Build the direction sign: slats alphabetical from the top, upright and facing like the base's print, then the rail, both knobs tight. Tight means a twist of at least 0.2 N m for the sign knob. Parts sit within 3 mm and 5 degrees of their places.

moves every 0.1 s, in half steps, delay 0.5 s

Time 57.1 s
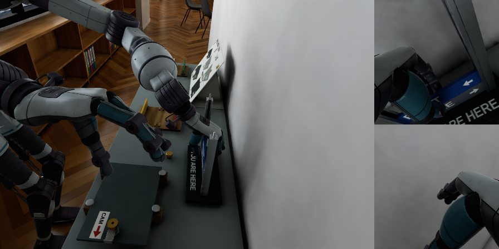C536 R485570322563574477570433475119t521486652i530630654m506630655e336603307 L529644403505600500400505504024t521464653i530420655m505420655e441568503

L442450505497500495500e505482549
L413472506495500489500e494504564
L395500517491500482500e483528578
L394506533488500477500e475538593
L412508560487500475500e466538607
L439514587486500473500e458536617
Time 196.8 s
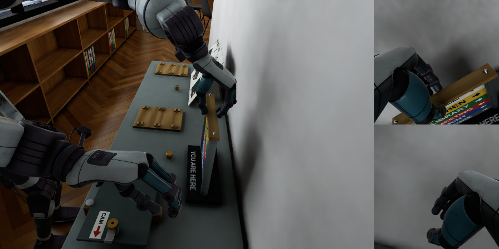C536 R498599320562576483574435480029t521533653i530583654m506583655e373502285 L530597403496600499400496504025t521467653i529422655m505421654e448535507

Lt501503500
hold
Lt500499500
Lt500499500
Lm501500500
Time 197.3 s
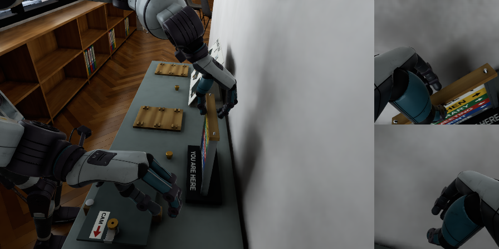C536 R498599320562576483574435480029t521533653i530583654m506583655e373502285 L530597403496600499400496504039t521473653i529413655m505414654e448535507

hold
hold
L500482500
L500464500
L500456500
L498464501501500502500
L500476500
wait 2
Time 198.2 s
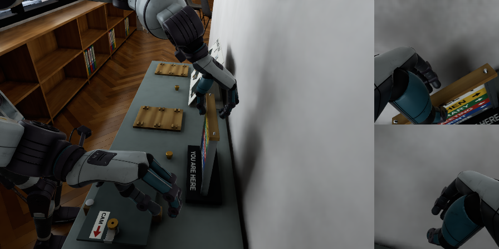C536 R498599320562576483574435480029t521533653i530583654m506583655e373502285 L530595403496600499400496504041t521472653i529411655m506411654e449533507

L500502500
hold
Lt500504501i500494501m500505497
Lt499517502i497481502m500520484
Lt500529501i494470500m501531463
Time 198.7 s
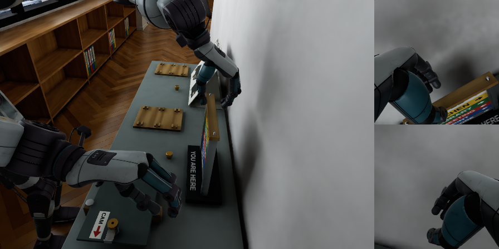C536 R498599320562576483574435480029t521533653i530583654m506583655e373502285 L530588403496600499400496504041t521472653i529411655m506411654e449531507

Lt500533499i493471498m502527453
Lt501525497i495480496m502512463
Li498489497m501502477
Lm501500490
Lm500500495
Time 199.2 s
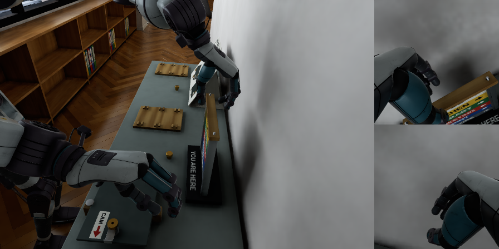C536 R498599320562576483574435480029t521533653i530583654m506583655e373502285 L530588403496600499400496504056t521489655i527392657m507433635e449531507

hold
hold
L499486507t500494502i500502501e500486509
L496474520t500490502i500505502
L489476555t499488501i499508502
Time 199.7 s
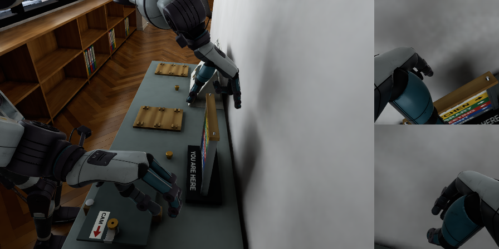C536 R498599320562576483574435480029t521533653i530583654m506583655e373502285 L530588403496600499400496504086t522514652i522370653m509445594e449531507

L482492588t499489500i499510501e492496591
L481500613t500491499i500510500e485498613
L481500617500500500500t500491500i500510500e480498615
L481506617500500500500t500490500i500509500e474502614
L479512614t500490500i500510500e470506609
L478516612t500490500i500510500e464508606
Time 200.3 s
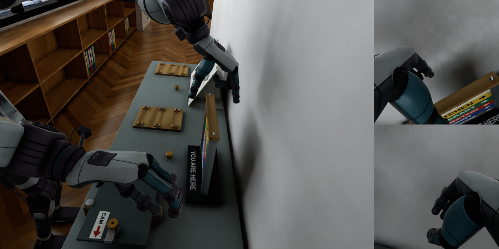C536 R498599319563576483574435480029t521533653i530583654m506583655e373502285 L529585407496600500400496504073t522504654i522376654m508445593e448528512

L478522612t500491500i500511500e461510600
L478532612502500499500t500491500i500511500e458514595
L479538609504500498500t500491500i501511500e456516590
L479542605508500494500t500502500i500501500e454516582
L479548600512500489500t500497499i500506499m500500498e456514574
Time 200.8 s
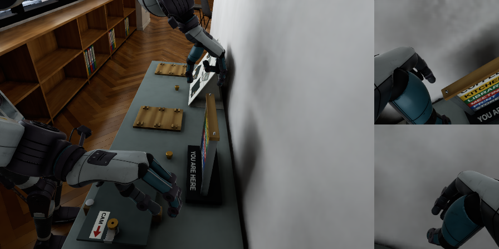C536 R498599320563576483574435480029t521533653i530583654m506583655e373502285 L523586439498600499400498504047t522487653i521394655m508445593e441529546

L478550598520500486500t500501500i500502500m500500499e456512565
L476552599525500483500t500496500i500505500e459512556
L477548597529500481500t500496500m500500501e461510551
L475556598529500483500t500495499i500504499e464514545
L477554597532498484500t501489498i502511498m500500497e468514539
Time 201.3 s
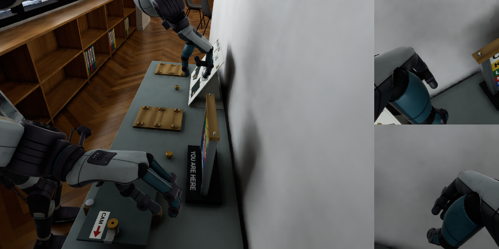C536 R498599320563576483574435480029t521533653i530583654m506583655e373502285 L518595467502600503400501504032t521478654i522406655m508445593e429533569

L480550598532498484500t500499500i500500501m500500501e468512534
L479554596532498488500t500498500i500502500m500501500e470512533
L480552598529498492500t499504501i499495501m500500502e468512534
L481552599520498499500e461512538
L482550601509498504500e451508545
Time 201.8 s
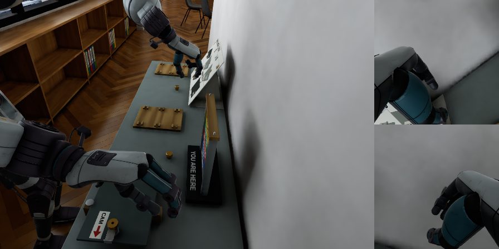C536 R498599320562576483574435480029t521533653i530583654m506583655e373502285 L512608494517595525401516506023t522472653i522413654m508446592e419536582

L483548605495498512500e438502556
L482550606483498515500e430500560
L485546608475498517500e422496562
L485544608471498517500e419494557
L483546609468500516500e419496552
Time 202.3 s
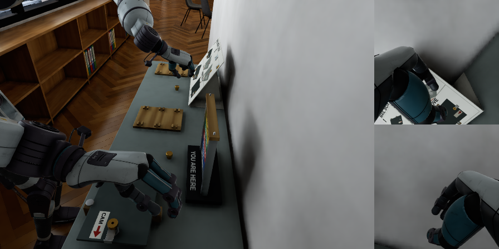C536 R498599319563576483574435480029t521533653i530583654m506583655e372502285 L508621520523586546403521509022t521471653i522413655m509446593e409539592

L483546607467500514500e424498545
L484552602466500513500e436500537
L488552591467500510500e451502527
L490546570470500506500e466502517
L495532547475498504500
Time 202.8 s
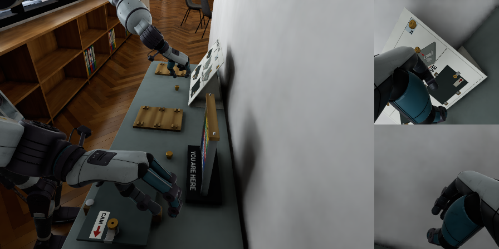C536 R498599320563576483574435480029t521533653i530583654m506583655e372502285 L503634547510595531401509505022t521472653i522412655m509446593e390539606

L498516523483498502500
hold
hold
hold
L502514499t500499500i500501500
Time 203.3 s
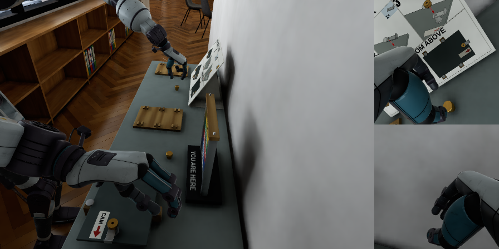C536 R498599320562576483574435480029t521533653i530583654m506583655e373502285 L499646567501600507400501504022t521472653i522412655m509446593e380539611

L504530496503502501500
L506548495
L506552495t500499500i500501500
L502548499
L500532500e510514493
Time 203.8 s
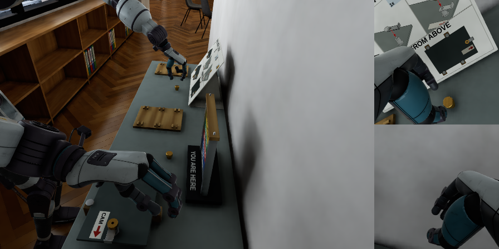C536 R498599319562576483574435480029t521533653i530583654m506583655e373502285 L499648570500600499400500503022t521472653i522412655m509446593e379539612

L500516500
hold
hold
L500500500t500499500i500502500
Lt500496500i501506500
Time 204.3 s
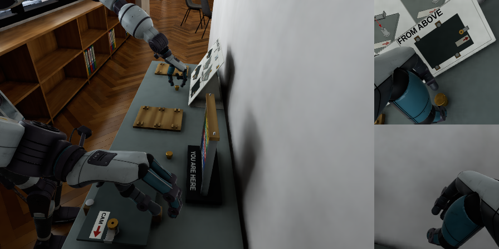C536 R498599320562576483574435480029t521533653i530583654m506583655e373502285 L500659569499600501400499504021t521470653i522413655m509446593e383545609

hold
Lt500496500i501506500
Lt500496500i500505500
Li500505500
Lt499500500i500501500
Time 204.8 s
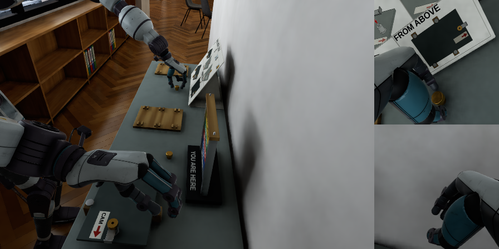C536 R498599319562576483574435480029t521533653i530583654m506583655e373502285 L500661569500600501400500504018t521469653i523416655m509446593e383545609

Lt500498500i501504499
Lt500494499i501507498m500500497
Lt501491498i501510497m500501496
hold
Lt501490498i501510498m500500496
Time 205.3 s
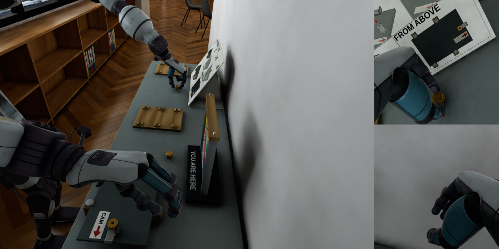C536 R498599320562576483574435480029t521533653i530583654m506583655e373502285 L500660569500600501400500504011t521465653i523421655m509446593e383545609

Lm500500496
Lm500500496
Lm500500496
L500498500
L500480500m500500496
